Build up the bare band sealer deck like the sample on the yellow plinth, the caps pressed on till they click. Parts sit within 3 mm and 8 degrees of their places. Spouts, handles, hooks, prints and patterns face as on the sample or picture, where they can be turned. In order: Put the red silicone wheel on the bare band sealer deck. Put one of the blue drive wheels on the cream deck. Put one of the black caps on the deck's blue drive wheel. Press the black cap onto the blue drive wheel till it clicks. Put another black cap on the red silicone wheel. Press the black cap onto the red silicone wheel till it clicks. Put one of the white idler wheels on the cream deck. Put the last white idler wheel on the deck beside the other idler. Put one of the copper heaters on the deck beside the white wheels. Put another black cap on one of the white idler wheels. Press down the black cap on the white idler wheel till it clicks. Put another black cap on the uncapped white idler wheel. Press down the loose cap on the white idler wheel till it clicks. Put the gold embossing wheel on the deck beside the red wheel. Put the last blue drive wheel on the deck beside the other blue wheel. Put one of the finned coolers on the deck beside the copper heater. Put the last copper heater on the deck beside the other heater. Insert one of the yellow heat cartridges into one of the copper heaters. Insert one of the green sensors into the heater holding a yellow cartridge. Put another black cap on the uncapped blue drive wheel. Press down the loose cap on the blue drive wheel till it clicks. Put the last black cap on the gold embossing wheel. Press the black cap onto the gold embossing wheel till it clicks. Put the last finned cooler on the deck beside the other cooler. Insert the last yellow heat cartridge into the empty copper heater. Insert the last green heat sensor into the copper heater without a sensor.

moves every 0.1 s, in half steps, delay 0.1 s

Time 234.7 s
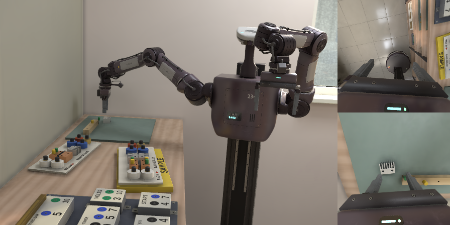C513 R416621773500600500506500400067e485537721 L593564554500600500405500530110e639505614

R502512508500500500500
hold
hold
hold
hold
R504510502
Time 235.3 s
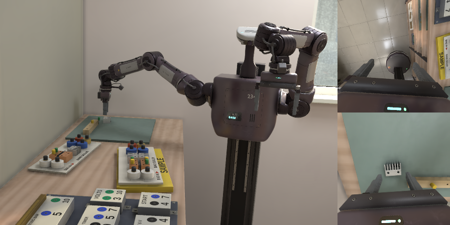C513 R416624776500600500507500400067e484541723 L593564553500600500405500530110e639505614

R504522504
R504536502
R502542502
R502538502
R502526500
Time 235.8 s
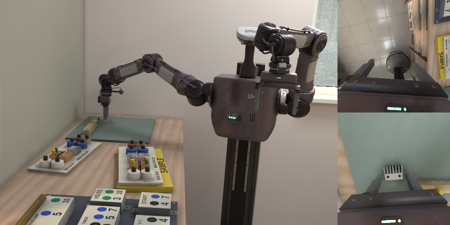C513 R417632776500600500507500400067e483544724 L593564554500600500405500530110e639505614

R502512500
hold
hold
R504498502500500500460
R504498502500500500460
R502498500500500500460
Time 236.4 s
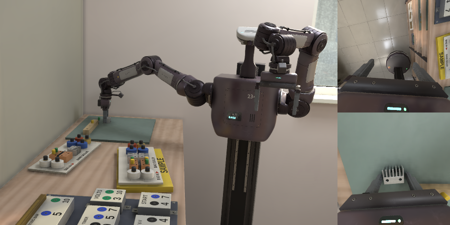C513 R416636776500600500507500400067e483546725 L593564553500600500405500530110e639505614

R502498500
R502498500500500500460
R504498500500500500490
R504498500500500500490
R502498502500500500490
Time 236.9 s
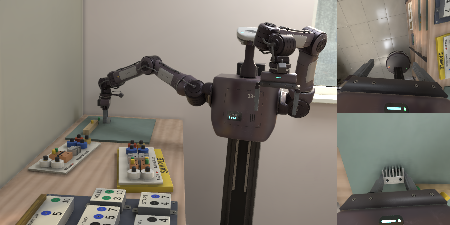C513 R416636776500600500507500400051e482546725 L593564554500600500405500530110e639505614

R502498502
hold
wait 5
R504500500
R506500500
hold
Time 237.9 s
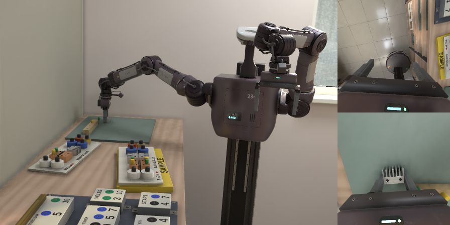C513 R416636776500600500507500400051e482546725 L593564553500600500405500530110e639505614

hold
hold
R502486500
R502472502
R502452502
R504438498
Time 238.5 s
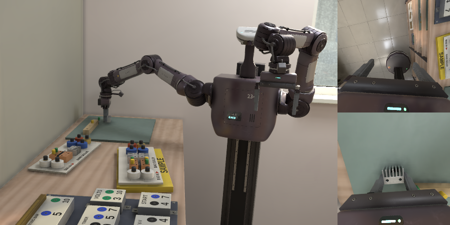C513 R417633776500600500507500400051e483545724 L593564554500600500405500530110e639505614

R501432482500496502500
R498436462500488500500
R495454442500476500500
R494474432498468500500
R492486436498464500500
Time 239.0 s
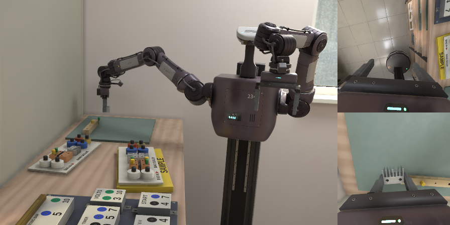C513 R416618768500600501516501401051e485533718 L593564554500600500405500530110e639505614

R493492442498464500500
R495496444498462500500
R495496446500462500500
R497496444500464500500
R495498444500464500500
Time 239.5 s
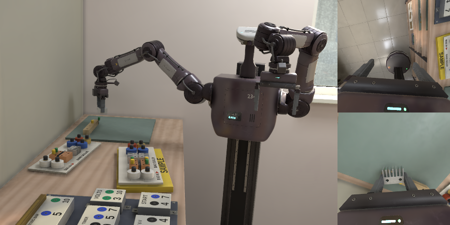C513 R413616752500600500550500413051e484527708 L593564554500600500405500530110e639505614

R495498444500462500500
R495498446498464500500
R495496446498464500500
R495496446500464500500
R495498444500464500500
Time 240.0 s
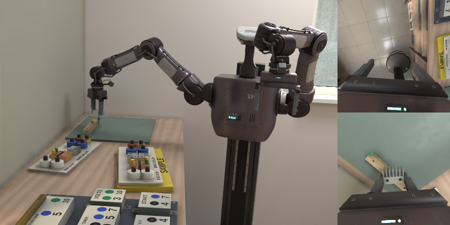C513 R411616736500600500577500436051e483524699 L593564553500600500405500530110e639505614

R495498444498462500500
R495496444498462500500
R495496444500464500500
R495496446500464500500
R495498446500464500500
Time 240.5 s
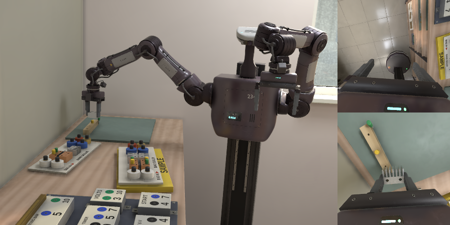C513 R409616720500600500594500467051e482523689 L593564554500600500405500530110e639505614

R495498444498464500500
R495498444498462500500
R495496446500462502500
R495496444500464502500
R495496444500464500500
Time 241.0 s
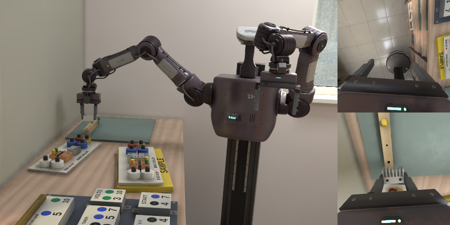C513 R407616704500600500600500502051e482523680 L593564554500600500405500530110e639505614

R495496446500464500500
R495496446498464500500
R495498444498464500500
R495498444500462500500
R495496446500462500500
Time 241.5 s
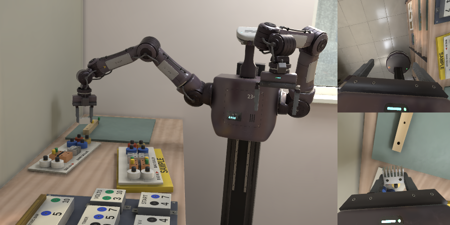C513 R405616689500600500593500537051e482524672 L593564553500600500405500530110e639505614

R495496444500464500500
R495496444500464500500
R495496446498462500500
R495496446498464500500
R495498446500464502500
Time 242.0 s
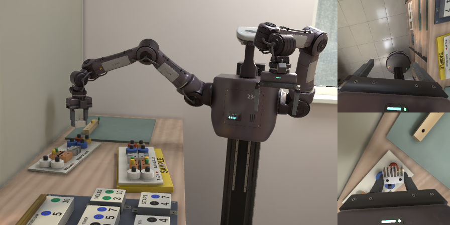C513 R402616673500600500574500567051e481526666 L593564553500600500405500530110e639505615

R495498446500464502500
R495496444500462500500
R495496444500462500500
R495500444498464500500
R495502442498464500500
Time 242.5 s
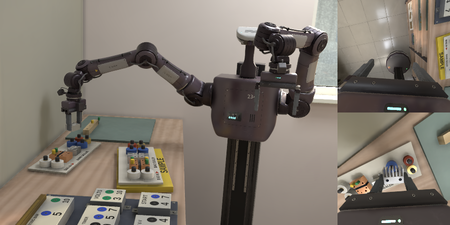C513 R400616657500600500546500589051e480530660 L593564553500600500405500530110e640505615

R494508434500464500500
R494516428500468500500
R494530440500480500500
R498542464498490502500
R499540484498496502500
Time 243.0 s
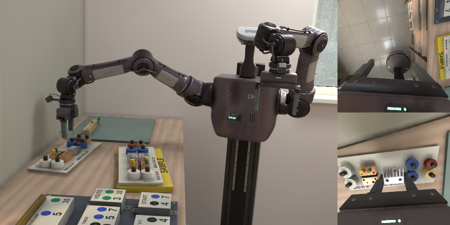C513 R398621639501600501518499598051e476538656 L593564553500600500405500530110e640505615

R502528496
R504514502
hold
hold
hold
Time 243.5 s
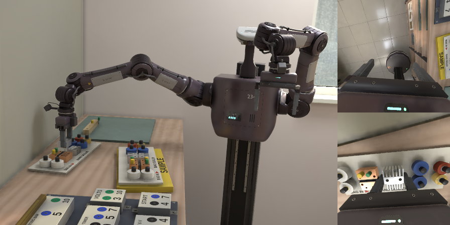C513 R397628637500600500516500599051e475542654 L593564553500600500405500530110e640505615

hold
R504506502
R504516502
R504516502
R502508502500498500500
R502506502
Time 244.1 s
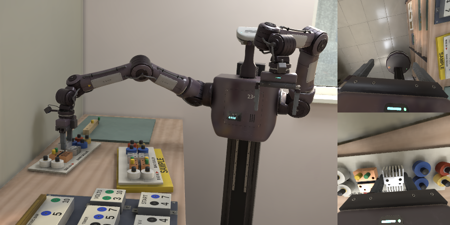C513 R397631637500600500516500599051e475543653 L593564553500600500405500530110e640505615

R504506502
hold
hold
hold
R504502502
R504508502
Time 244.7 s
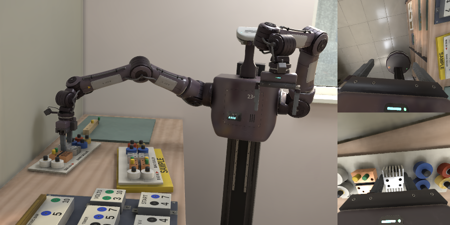C513 R397633637500600500515500599051e474544653 L593564553500600500405500530110e640505615

R502512502
R502512502500500500510
hold
hold
hold
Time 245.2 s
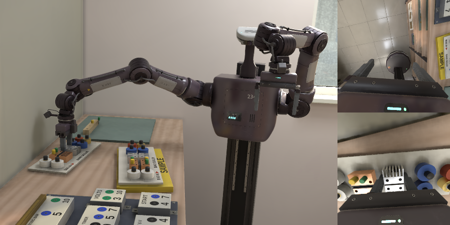C513 R397636637500600500515500599051e474546653 L593564553500600500405500530110e640505615

hold
hold
hold
hold
R504486502
R504472502
